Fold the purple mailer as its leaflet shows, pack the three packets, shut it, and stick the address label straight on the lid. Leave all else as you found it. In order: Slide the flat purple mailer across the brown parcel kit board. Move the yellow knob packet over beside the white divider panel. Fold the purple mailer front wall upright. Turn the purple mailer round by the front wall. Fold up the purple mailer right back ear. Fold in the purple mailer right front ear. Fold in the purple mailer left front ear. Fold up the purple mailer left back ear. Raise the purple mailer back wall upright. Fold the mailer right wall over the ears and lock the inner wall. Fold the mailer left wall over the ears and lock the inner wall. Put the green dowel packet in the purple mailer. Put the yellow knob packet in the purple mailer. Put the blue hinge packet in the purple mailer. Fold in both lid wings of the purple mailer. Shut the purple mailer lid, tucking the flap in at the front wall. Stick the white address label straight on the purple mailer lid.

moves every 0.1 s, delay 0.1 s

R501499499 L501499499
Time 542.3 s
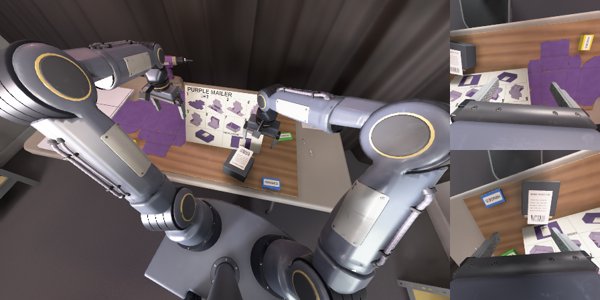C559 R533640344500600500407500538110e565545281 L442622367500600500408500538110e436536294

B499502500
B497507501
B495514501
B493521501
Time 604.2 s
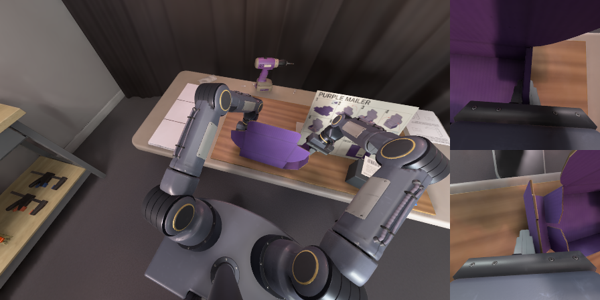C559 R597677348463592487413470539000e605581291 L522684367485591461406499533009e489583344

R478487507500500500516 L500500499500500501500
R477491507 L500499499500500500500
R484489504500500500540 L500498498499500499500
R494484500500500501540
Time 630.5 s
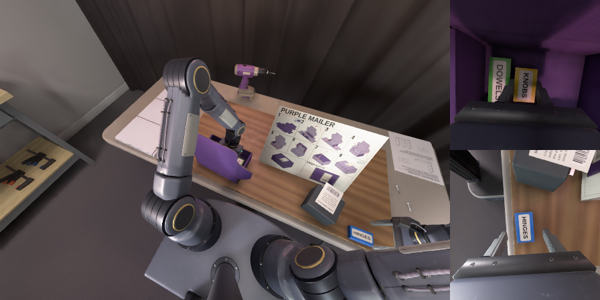C559 R639671259476597510536500593075e609550244 L501685343487597477413500549042e475561335

hold
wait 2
L499499500500500500510
hold
hold
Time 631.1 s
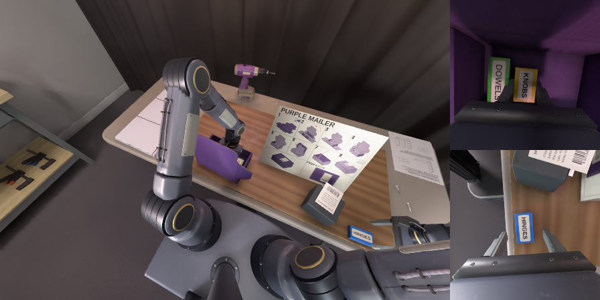C559 R639671260476597510536500593075e609550245 L501685343487597477413500549042e475561335

hold
hold
hold
L499500499
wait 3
R498503499 L499480500
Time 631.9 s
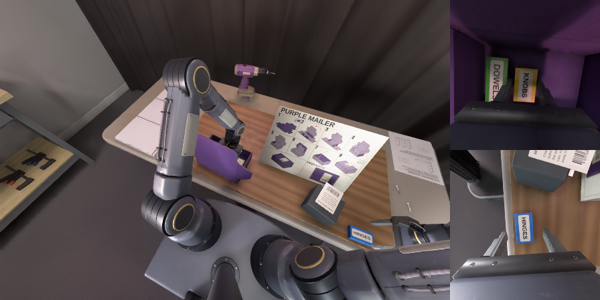C559 R639671260476597510536500593075e609550245 L501685343487597477413500549052e475561335

R498508500 L500460500
R498512499 L504450500
R499515500 L509449501
R498516500 L510455502
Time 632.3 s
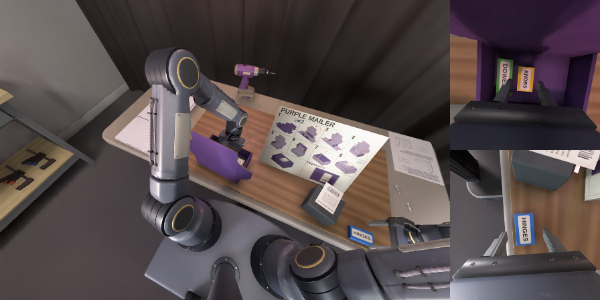C559 R639675260476597510536500593075e611552246 L502668344487597478413500549052e470552329

R499515500500500500497 L507463503
R498515500 L496464502
R499515500500500499496 L485463500
R499513499 L487460497
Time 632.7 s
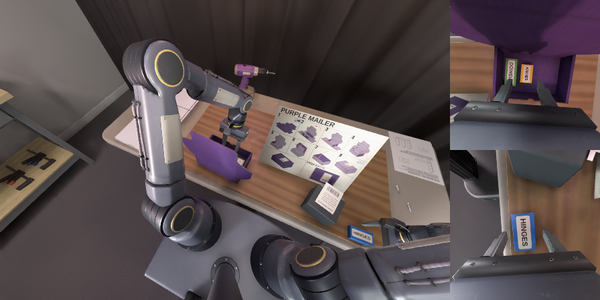C559 R638683260475596509536500593075e615557247 L503651345487597478413500549052e465545320

R499509499500500500497 L495461494
R499505500 L500475496
R499501500500500500497
hold
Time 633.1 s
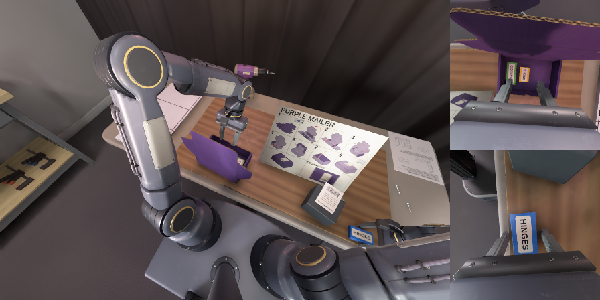C559 R638686260475597509536500593065e618560249 L501638343487597478413500549052e458540313

R499499500500500499497 L499500499
hold
R500499499500500500497
hold
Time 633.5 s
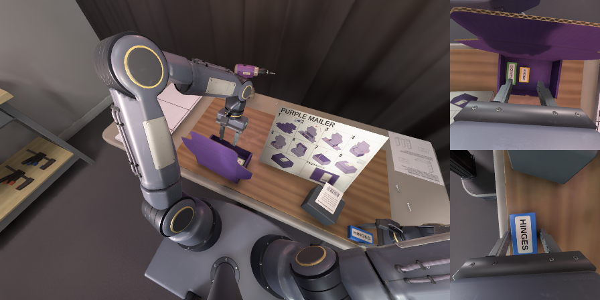C559 R638686260476597509536500593059e618560249 L501638343487597477413500549052e459540313

R499499499500500500497
hold
R499499500500500500497
hold
